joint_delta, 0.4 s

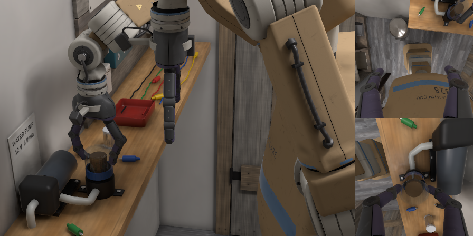R joints 135 -1 -138 83 -47 48 -169, 451 -136 90, 0 0 -100, 95 -31 0, 50, tips 0 -33 146, 0 33 146. L joints 163 -2 -108 87 -76 71 -94, 277 59 285, 0 0 -100, 0 -100 0, 126, tips 0 75 146, 0 -74 147. Torso joints 412. Base. Camera 210 928 707, 6 -89 -44, -100 -6 -1

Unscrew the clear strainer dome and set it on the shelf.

R522483452509574521454485t500518495i500473492 L499499499499500500499500 B500500500
